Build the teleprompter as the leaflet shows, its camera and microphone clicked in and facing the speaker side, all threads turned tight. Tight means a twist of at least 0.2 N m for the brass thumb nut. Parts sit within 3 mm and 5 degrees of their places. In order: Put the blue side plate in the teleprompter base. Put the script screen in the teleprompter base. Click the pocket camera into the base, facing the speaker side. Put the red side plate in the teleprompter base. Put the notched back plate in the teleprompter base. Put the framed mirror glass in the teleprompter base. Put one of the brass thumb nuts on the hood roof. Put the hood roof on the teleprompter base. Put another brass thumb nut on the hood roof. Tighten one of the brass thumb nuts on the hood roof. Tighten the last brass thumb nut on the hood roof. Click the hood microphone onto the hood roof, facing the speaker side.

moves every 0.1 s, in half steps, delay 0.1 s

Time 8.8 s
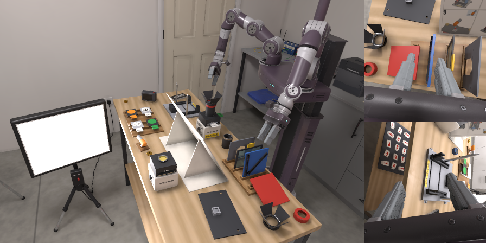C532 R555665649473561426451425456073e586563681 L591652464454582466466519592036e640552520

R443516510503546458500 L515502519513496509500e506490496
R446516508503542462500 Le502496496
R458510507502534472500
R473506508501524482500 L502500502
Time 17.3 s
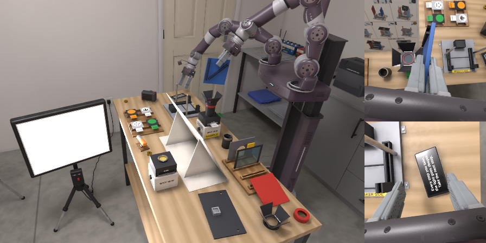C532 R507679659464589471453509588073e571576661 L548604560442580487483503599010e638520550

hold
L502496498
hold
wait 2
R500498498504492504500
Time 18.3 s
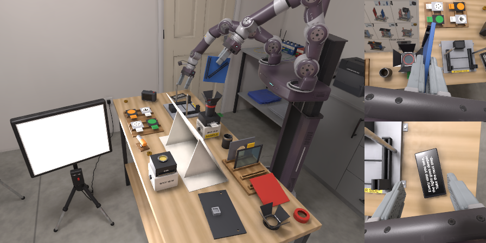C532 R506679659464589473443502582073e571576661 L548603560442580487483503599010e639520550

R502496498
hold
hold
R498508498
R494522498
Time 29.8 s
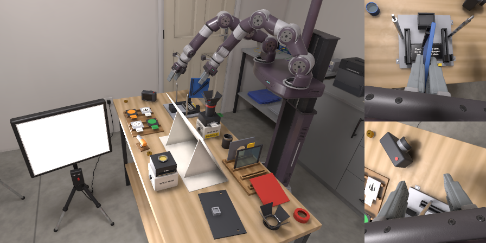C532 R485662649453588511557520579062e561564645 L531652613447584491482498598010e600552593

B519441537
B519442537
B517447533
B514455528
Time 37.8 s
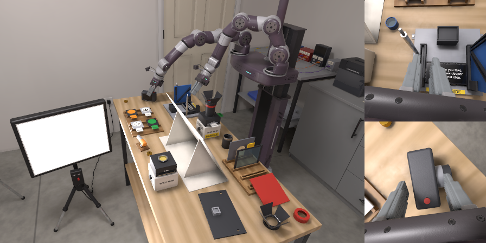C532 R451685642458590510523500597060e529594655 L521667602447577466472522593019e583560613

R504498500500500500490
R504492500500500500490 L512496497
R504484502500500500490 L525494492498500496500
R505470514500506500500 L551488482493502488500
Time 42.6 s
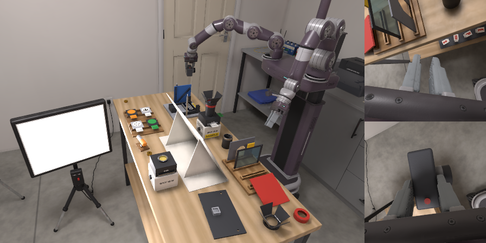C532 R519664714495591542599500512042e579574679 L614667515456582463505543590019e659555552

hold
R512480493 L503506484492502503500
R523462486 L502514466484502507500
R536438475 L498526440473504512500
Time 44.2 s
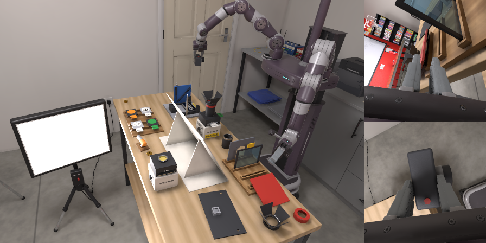C532 R534639704495591542599500512042e593547672 L610687470436516425488595530019e659611531

hold
L502500498
L499502490
L496502478
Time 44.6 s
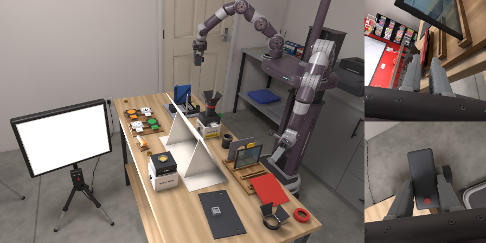C532 R533639704495591542599500512042e593547672 L610687470437516424489595529019e658611531

L491504465
L489508455
L487510455
L485508463502498500500
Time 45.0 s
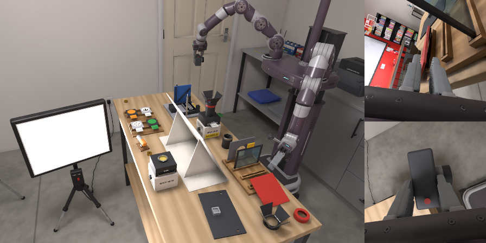C532 R533639704495591542599500512042e593547672 L608689462437516424488595529019e658615528

L486504471
L484502475
L484502479
L485502481
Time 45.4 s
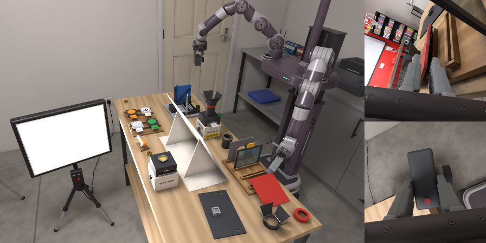C532 R533639704495591542599500512042e593547672 L604690456437516424488595530019e657618526

L489502485
L493500490
L498498496
hold
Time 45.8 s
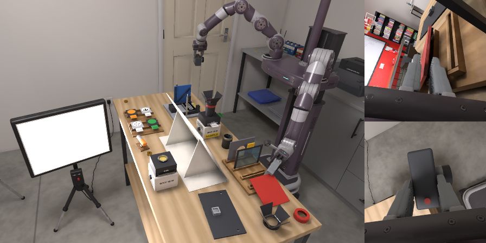C532 R533639704495591542599500512042e593547672 L601691453437516424488595530019e656621526

hold
hold
R502496500
hold
L502498502
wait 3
L502498502498500500481
hold
hold
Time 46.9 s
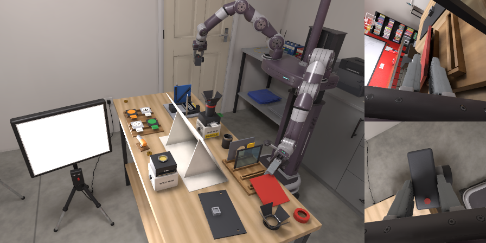C532 R533639704495591542599500512042e593547672 L601691453437516424488595529006e656621526

hold
L502494500
L504492502502500502500
L504486504
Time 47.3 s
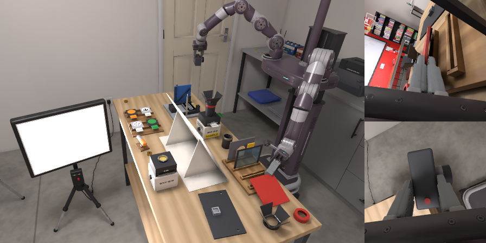C532 R533639704495591542599500512042e593547672 L601691453437516424488595530005e656621526

L506478506504500502500
L509468507508500503500
L511462509510500505500
L511458509515500507500
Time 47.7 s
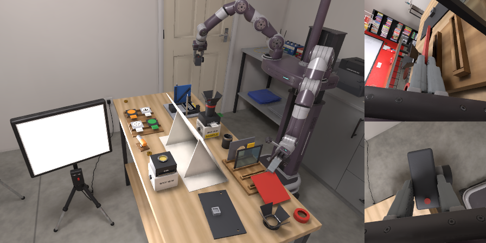C532 R533639704495591542599500512042e593547672 L602687454437519424487593534005e657615525

L511454509517500509500
L513454511517502509500
L513454511519500509500
L511462509517500507500
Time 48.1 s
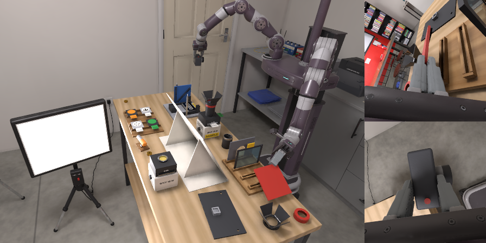C532 R533639704495591542599500512042e593547672 L605678456436525427483588545005e658602525

L508472505510500505500
L506482504506500504500
hold
hold
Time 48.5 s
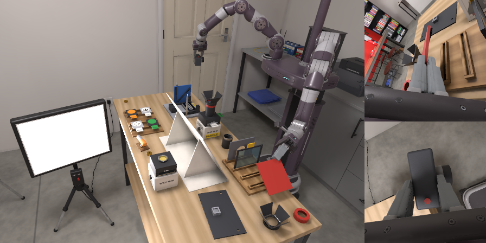C532 R533639704495591542599500512042e593547672 L606672458435529430479582553005e660594525

L502498500498500502500
hold
hold
L501486512
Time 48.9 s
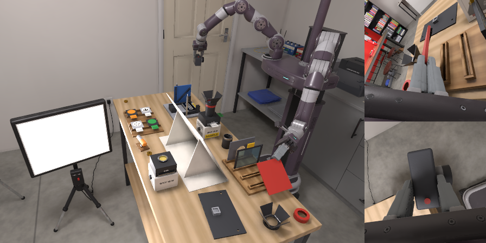C532 R533639704495591542599500512042e593547672 L606672458435529430479582553005e660594525

L500470526502500502500
L497448546504500504500
L497432564506502506500
L495420575508502505500
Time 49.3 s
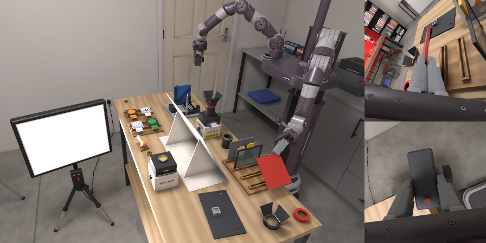C532 R533639704495591542599500512042e593547672 L606667463435529430478581555005e660587529

Re498502496 L494416577510502505500e509414562
L492414579511502507500
L494414579509502507500
L494416579508502505500
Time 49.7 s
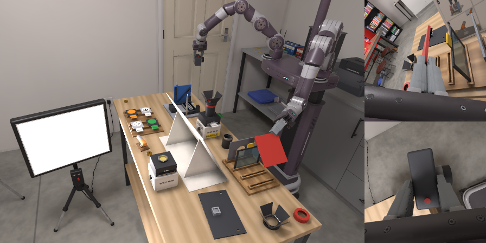C532 R533639704495591542599500512042e593547672 L605650479433532433476576561005e661568541

Re502500498 L494414581508502505500e514414561
Re500502500 L494416579511502507500e510412551
Re500502502 L494416577511500507500e512414549
Re500502502 L494416577509500507500e516416553
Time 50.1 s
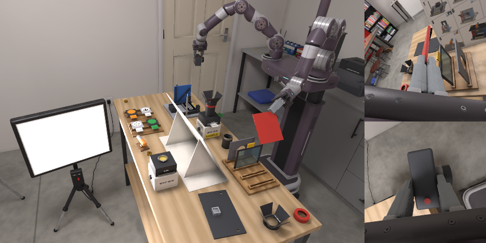C532 R534639704495591542599500512042e593547672 L603633496432535436473570566005e665550554

Re500502498 L494414581508502505500e524418554
Re500502498 L490418581510502505500e528424554
Re500504500 L486422583511502507500e532434552
Re502504500 L478428584511502507500e529444546
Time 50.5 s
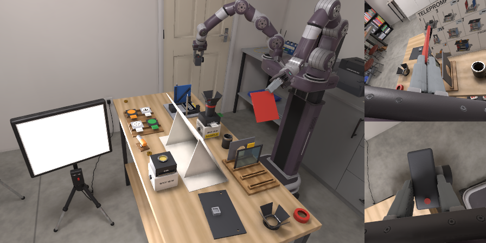C532 R533639704495591542599500512042e593548672 L602615513431537438471564571005e670533566

Re502504500 L468434587513502507500e525452538
Re502504500 L458444589513502507500e512462531
L448454590513502507500
L438466589513502507500
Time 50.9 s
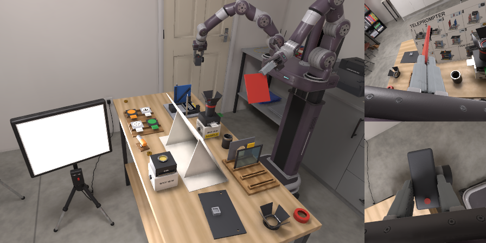C532 R533639704495591542599500512042e593549672 L595602531429539442469557576005e675522575

L430474589515502507500
L426484586515502507500
L422492584513502507500
L420496582513502507500
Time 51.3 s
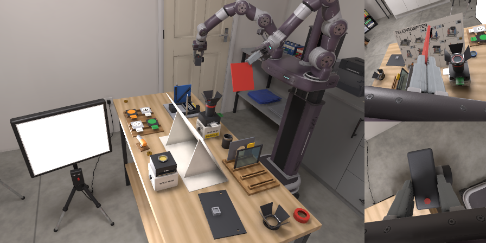C532 R533639704495591542599500512042e593549672 L581597550427542446467548581005e670522579

L420498582515502507500
L420496582515502507500
L420496582513502507500
L420498582513502507500
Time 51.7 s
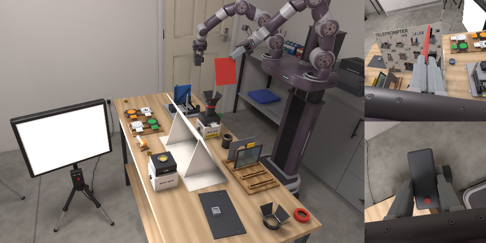C532 R533639704495591542599500512042e593548672 L563597567425544450465538586005e658525585

L422498582515502507500
L422502582515502507500
L423510578515502507500
L427524574515500509500
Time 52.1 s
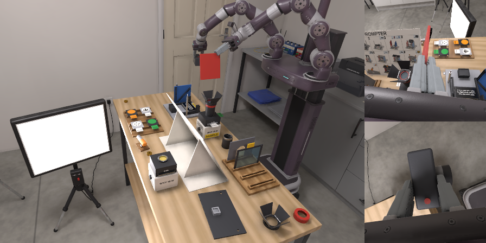C532 R533639704495591542599500512042e594548672 L546597584424546455464528589005e646532593

L435540567515500509500
L446560556515502507500
L459574545515502507500
L472586530515502507500
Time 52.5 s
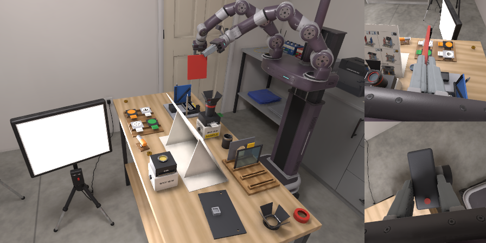C532 R533639704495591542599500512042e594548672 L530608600422547460463516591005e632548602

L483596519512502505500
L493600511510500503500
L498600506510500503500
L500594502510500503500
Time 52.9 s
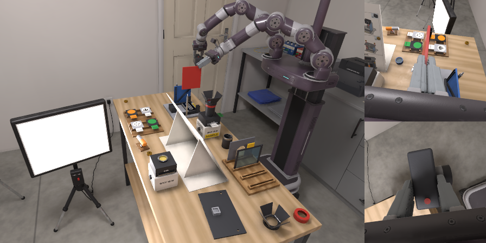C532 R533639704495591542599500512042e594548672 L527626604420548463462508592005e626558604

L502588500510500503500
L504568498
L506546498504502502500
L504518500
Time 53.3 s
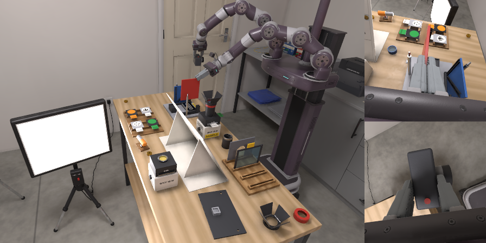C532 R533639704495591542599500512042e594548672 L526645604419549467462501593005e622571605

L504506500502500502500
hold
L504496498
Re502510500
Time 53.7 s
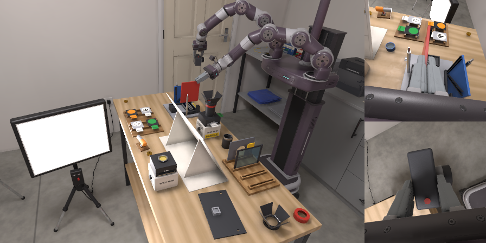C532 R533639704495591542599500512042e594548672 L526647604419549467463500593005e622572605

L505498492
L509502487
L513504481500500498500
L514508475
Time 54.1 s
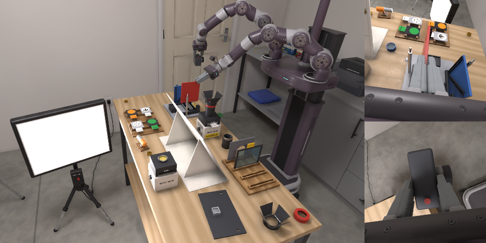C532 R533639704495591542599500512042e594549672 L527648603419549467463500593005e622572604

L510512477
L509518485
L506522494
L504524498498500500500
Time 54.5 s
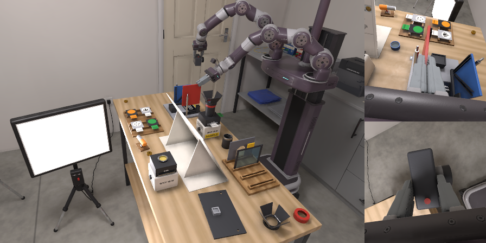C532 R533639704495591542599500512042e594549672 L529651599420550467463500593005e622572602

L504528500
L504532500
L504536498
L504534498
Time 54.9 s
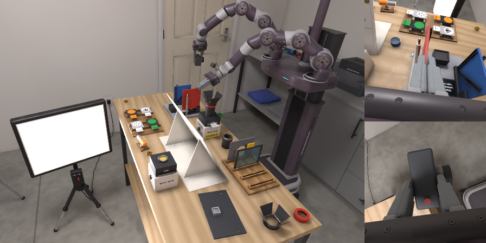C532 R533639704495591542599500512042e594549672 L529658599420550467462501593005e620578603

L504530498
L504526500
L504520500
L502524498
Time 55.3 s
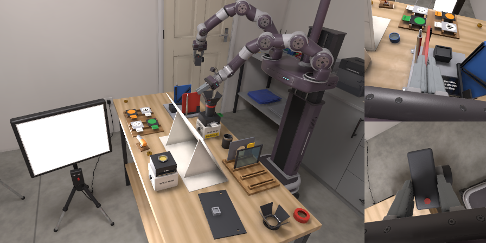C532 R534639704495591542599500512042e594549672 L529663599419549467462501593005e619583603

L500522494
hold
hold
L495518492
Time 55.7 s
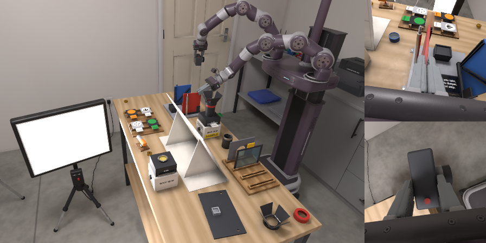C532 R534639704495591542599500512042e594550672 L530664600419547466463501593005e619585604

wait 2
L495514492
L495508492
L495498492
L497490492504500496500
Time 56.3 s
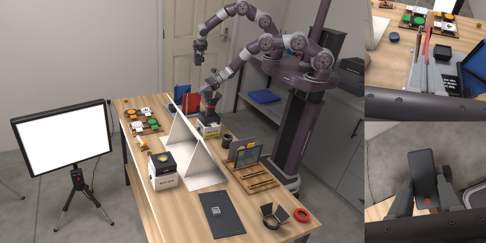C532 R534639704495591542599500512042e594550672 L530664600419548467463501593005e620584604

L500486494
L502482498500500500500
hold
L506492502
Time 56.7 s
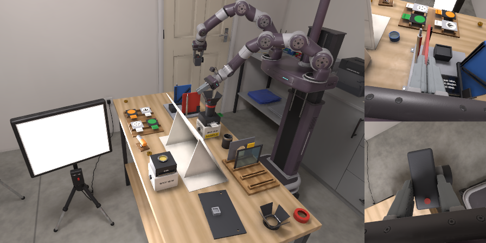C532 R533639704495591542599500512042e594549672 L529662599420551467463501593005e620581603

hold
hold
hold
hold
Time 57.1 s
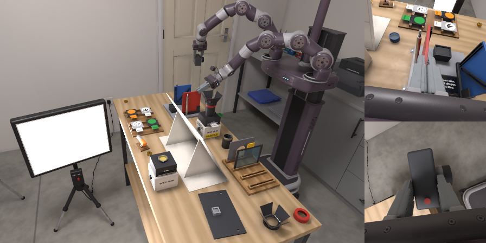C532 R533639704495591542599500512042e594549672 L529662599420551467463501593005e620581603

L504496498
hold
L504496496
hold
hold
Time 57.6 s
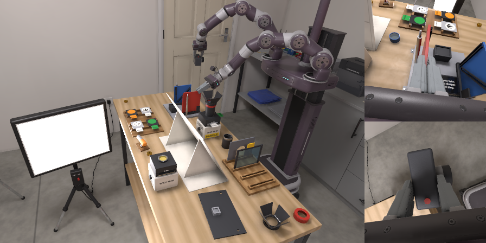C532 R533639704495591542599500512042e594549672 L529662599420551468463501593005e620580603

hold
L504500498500500498500
L504502498
L504506498
L502508498
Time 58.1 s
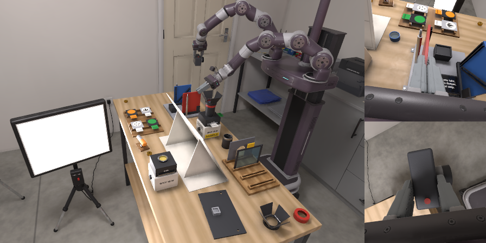C532 R533639704495591542599500512042e594549672 L529663599421552468463501593005e620581603

L502510498
L504512498500500498500
L504510500
L504508498
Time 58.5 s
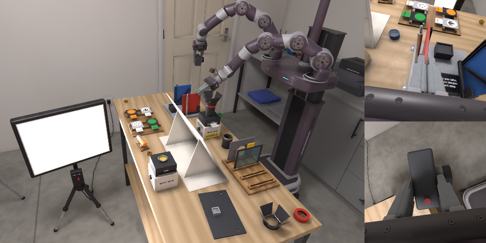C532 R533639704495591542599500512042e594549672 L529665599421552468463501593005e619583603

hold
hold
hold
L504500498500500500519
hold
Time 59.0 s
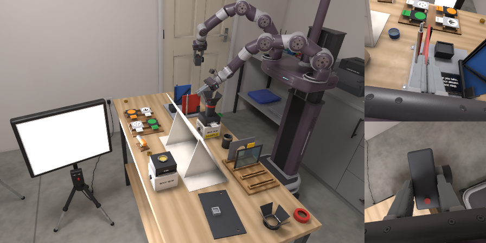C532 R533639704495591542599500512042e594549672 L529666599421552468463501593005e619584603

hold
hold
L508494501
L516488505
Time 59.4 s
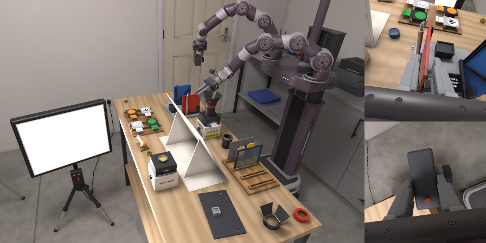C532 R533639704495591542599500512042e594549672 L529667599421553468463501593024e619584603

L527480510
L541474513
L551470510502500496500
L558474504505502486500
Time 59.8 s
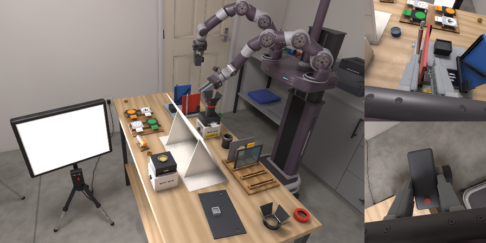C532 R533639704495591542599500512042e594549672 L535662601421553468463501593024e622579604

L564480491508506473500
L566488475511508465500
L572494465513510459500
L575494458515514457500
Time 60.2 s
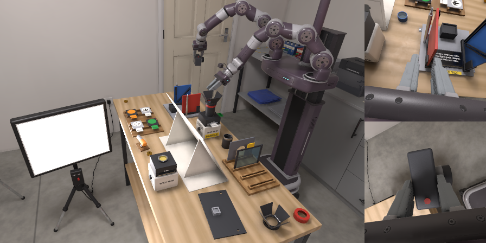C532 R533639704495591542599500512042e594549672 L550659598434572477469502595024e628561599

L581490456513518463512
L585488452510518475500
L575488454505516488500
L558490464502512496500
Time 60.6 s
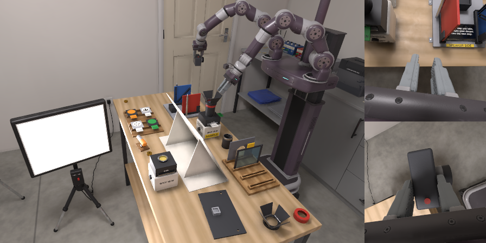C532 R533639704495591542599500512042e594549672 L564657590446584489480500598024e632551590

L542492473500508500500
L536494475498506502500
L534494477498506504500
L532494478498506504500
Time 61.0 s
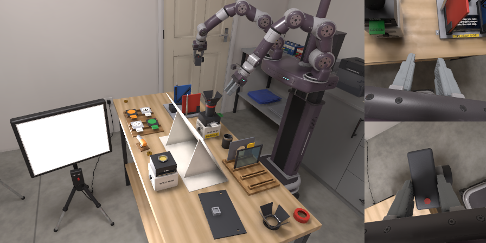C532 R533639704495591542599500512042e594549672 L572655584445583492486500599036e642549584

L525494484498504504500
L513496491
hold
hold
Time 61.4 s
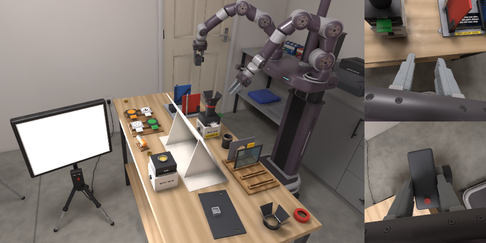C532 R534639704495591542599500512042e594549672 L576654582443582493488500599036e648550582

hold
hold
hold
B504505504
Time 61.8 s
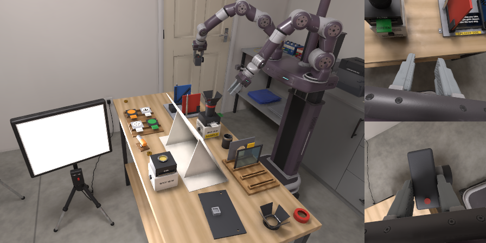C532 R533639704495591542599500512042e594549672 L576655582443582493488501599036e648550582

B511514511
B519525518
B525535525
B531543531
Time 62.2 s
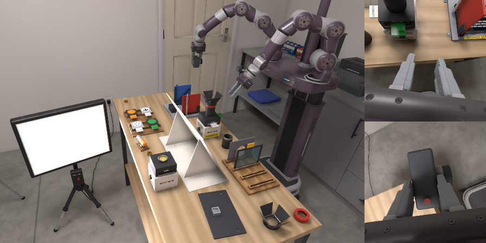C532 R528639691493591541599500515042e591549663 L576654570443582490484501599036e648550574

B535548535
B537551537
B538553538
B537551537
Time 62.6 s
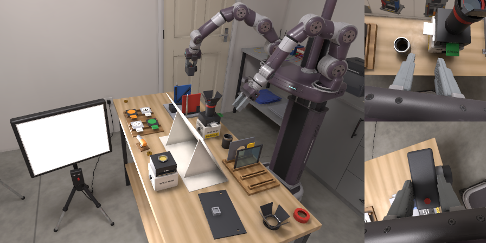C532 R515639641489591541596500527042e581549620 L577655527445582484473501596036e648550539

B535548535
B531544532
L504498502 B526536527
B520527520
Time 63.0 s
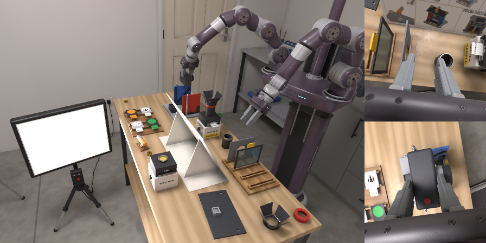C532 R510639603485590540593500536042e577549588 L582655495447582479464500593036e651549514

B512517512
hold
hold
hold
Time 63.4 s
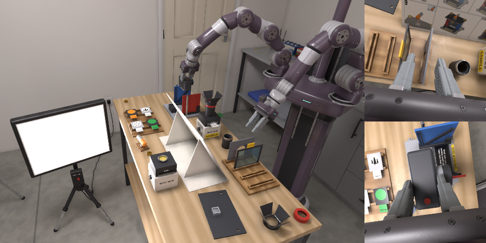C532 R509639594484590540592500538042e576549580 L584655487447582478462500592036e653549508

hold
hold
hold
hold
